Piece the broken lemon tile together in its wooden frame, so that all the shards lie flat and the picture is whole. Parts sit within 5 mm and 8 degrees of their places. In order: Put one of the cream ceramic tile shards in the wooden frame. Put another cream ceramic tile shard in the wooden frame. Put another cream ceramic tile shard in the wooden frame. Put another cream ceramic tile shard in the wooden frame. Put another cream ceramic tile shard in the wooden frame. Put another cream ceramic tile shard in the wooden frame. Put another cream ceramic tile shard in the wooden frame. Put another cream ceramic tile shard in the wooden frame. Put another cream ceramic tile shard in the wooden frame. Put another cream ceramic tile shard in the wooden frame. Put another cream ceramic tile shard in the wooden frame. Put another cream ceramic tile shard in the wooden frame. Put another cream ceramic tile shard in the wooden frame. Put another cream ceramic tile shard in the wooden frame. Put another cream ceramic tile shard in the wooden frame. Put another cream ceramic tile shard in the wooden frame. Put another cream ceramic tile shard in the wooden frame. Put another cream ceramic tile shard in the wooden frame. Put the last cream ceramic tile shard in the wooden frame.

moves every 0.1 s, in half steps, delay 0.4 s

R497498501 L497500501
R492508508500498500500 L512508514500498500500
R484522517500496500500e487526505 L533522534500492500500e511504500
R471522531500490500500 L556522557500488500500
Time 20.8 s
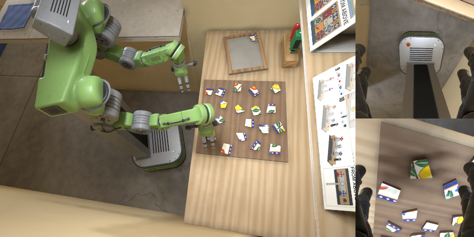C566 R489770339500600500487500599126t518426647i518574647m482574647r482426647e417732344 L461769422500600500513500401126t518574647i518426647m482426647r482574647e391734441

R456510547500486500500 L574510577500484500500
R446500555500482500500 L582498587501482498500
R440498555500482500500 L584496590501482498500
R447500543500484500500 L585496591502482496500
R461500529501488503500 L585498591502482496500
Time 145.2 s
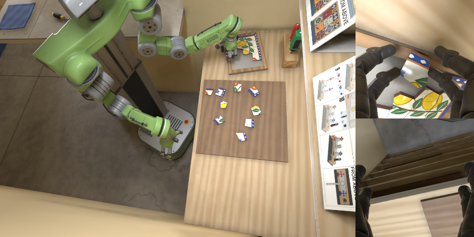C566 R445773328500600500538500592126t518426647i518574647m482574647r482426647e384736369 L527783471494599509458489590050t518533647i518467647m482472647r482528647e458743456

hold
hold
hold
L498500499
hold
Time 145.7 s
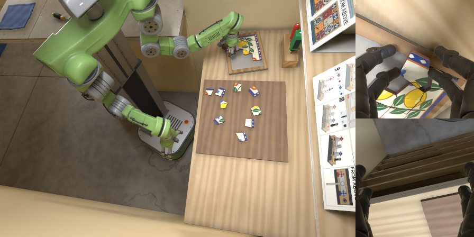C566 R445773328500600500538500592126t518426647i518574647m482574647r482426647e384736369 L529784476494599511450488586050t518533647i518467647m482472647r482528647e460745458

L496498498
L496498498
Le493458497
hold
L506500511500498500500
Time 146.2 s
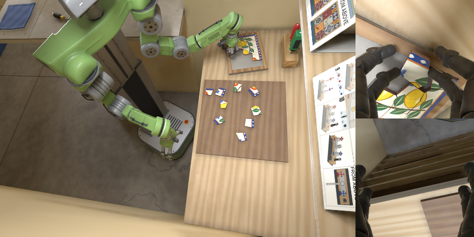C566 R445773328500600500538500592126t518426647i518574647m482574647r482426647e384736369 L529784476494599511450488586050t518533647i518467647m482472647r482528647e460745458

L523502534502498501500e528490512
L527502540502498501500e529482514
L518500529
L506506516
L500514504
L498514499
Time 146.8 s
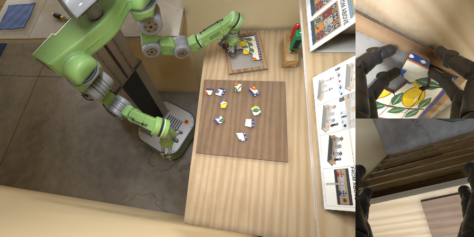C566 R445773328500600500538500592126t518426647i518574647m482574647r482426647e384736369 L531785479493599511449487585050t518533647i518467647m482472647r482528647e463744459

hold
L497500501
L499502502
hold
Lr500497500
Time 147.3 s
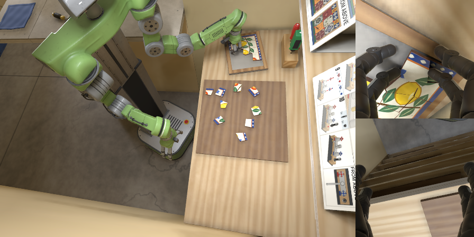C566 R445773328500600500538500592126t518426647i518574647m482574647r482426647e384736369 L534788483493599512449487585050t518533647i518467647m482472647r482528647e465744461

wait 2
Lm500503500r500498500
L497502501m500499500r500499500
Lt500501500i500499500r500501500
Lt500502500i500498500m500498500r500502500
L497500501t500503500i500497500m500498500r500503500
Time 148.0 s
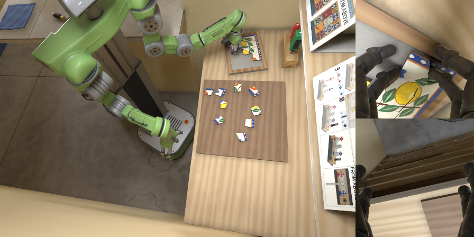C566 R445773328500600500538500592126t518426647i518574647m482574647r482426647e384736369 L534788483493599512449486585050t518533647i518467647m482472647r482528647e465744461

L497498501t500504500i500496500m500497500r500504500
L497486501t500507500i500493500m500490499r500513500
L496474494t500504500i500496500m500491499
L491472470497508501500m500494499r500507500
L486478442496520500500
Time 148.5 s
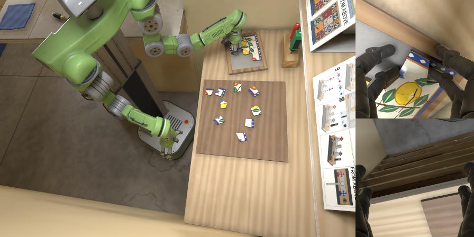C566 R445773328500600500538500592126t518426647i518574647m482574647r482426647e384736369 L534788484493599512449486585053t518535647i518466647m482469648r482529647e465744461

L482486414496528500500
L479494396495534502500
L476498388495536502500
L477498386493536501500
L479500387493538501500
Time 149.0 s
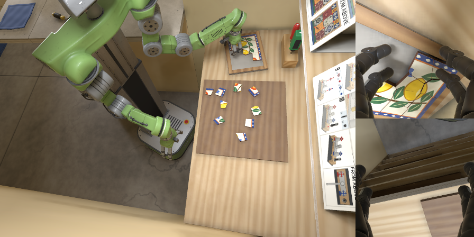C566 R445773328500600500538500592126t518426647i518574647m482574647r482426647e384736369 L533783477494599511455488589064t518540647i518461647m482461647r482540647e463742459

L480498387493538501500
L478498388493536501500
L476498388493536501500
L474500387493538501500
L477500386494538499500
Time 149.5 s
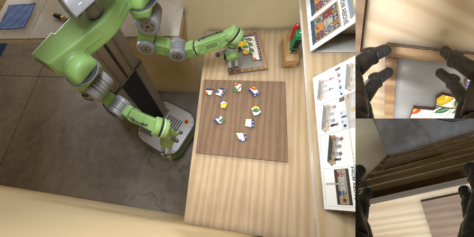C566 R445773328500600500538500592126t518426647i518574647m482574647r482426647e384736369 L528782447496600508487491599064t518540647i518461647m482460646r482540647e457742451

L479498387494536499500
L478498388492536499500
L478498393492536499500
L479498400494534498500
L484498419496526498500
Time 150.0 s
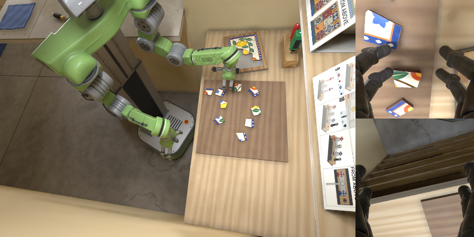C566 R445773328500600500538500592126t518426647i518574647m482574647r482426647e384736369 L523782416498600505522496597064t518540647i518461647m482460646r482540647e457742444

L487498443496518498500
L493498471496510500500
hold
L499498502498500499500
hold
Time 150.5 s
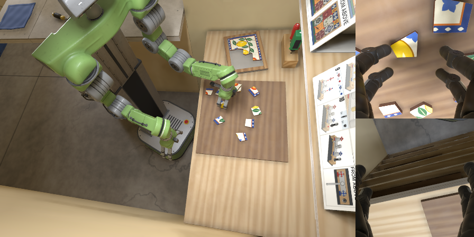C566 R445773328500600500538500592126t518426647i518574647m482574647r482426647e384736369 L518782388500600502551499586063t518540647i518461647m482460646r482540647e460742433

L499504502t500497500i500503500m500503500r500497500
L499522506t500495500i500505500m500505500r500495500
L499540508t500495500i500505500m500505500r500495500
L498538506t500498500i500502500m500502500r500498500
L498524504t500494499i500508499m500508499r500492499
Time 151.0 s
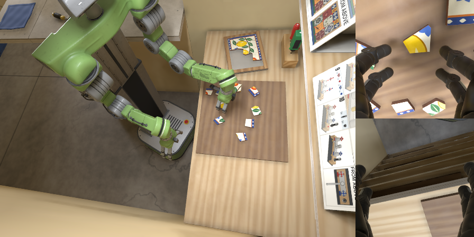C566 R445773328500600500538500592126t518426647i518574647m482574647r482426647e384736369 L517782384500600500555500584064t518540647i518461647m482460646r482540647e461742432

L499510502t500498500i500502500m500502500r500497500
Lt500495499i500507499m500507499r500492499
L497498501t500501500i500498500m500498500r500502500
hold
hold
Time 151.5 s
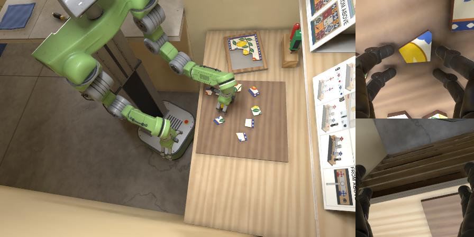C566 R445773328500600500538500592126t518426647i518574647m482574647r482426647e384736369 L517790385500600500555500584049t518533646i518468646m482468646r482533646e460747433

hold
Lt500501500
L499498502
hold
hold
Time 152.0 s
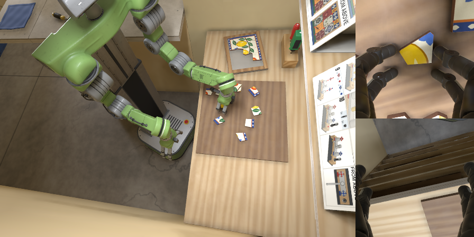C566 R445773328500600500538500592126t518426647i518574647m482574647r482426647e384736369 L517790385500600500555500584050t518533646i518467646m482467646r482533646e460747433

Lt500494500i500503500
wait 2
Lt500495500i500503500
Lt500495501i500502501
hold
L499500502t500495500
Lt500493499i500504500
Lt500492498
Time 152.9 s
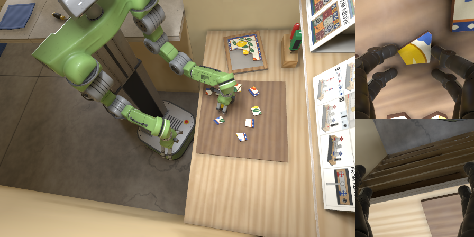C566 R445773328500600500538500592126t518426647i518574647m482574647r482426647e384736369 L517790385500600500555500584043t518527647i518469646m482467646r482533646e460747433

hold
Lt500495498
hold
L497498501
L497486501
L499474506
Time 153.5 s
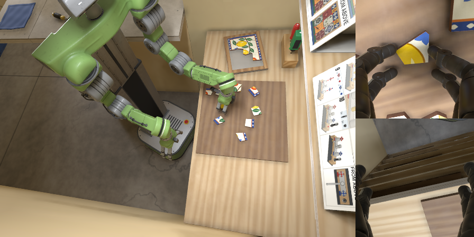C566 R445773328500600500538500592126t518426647i518574647m482574647r482426647e384736369 L517790386500600500555500584041t518524647i518467648m482467646r482533646e460747433

L509464530501498498500
L523460560503494499500
L532474588504492500500
L539492608504490500500
L542500616505490498500t500501500
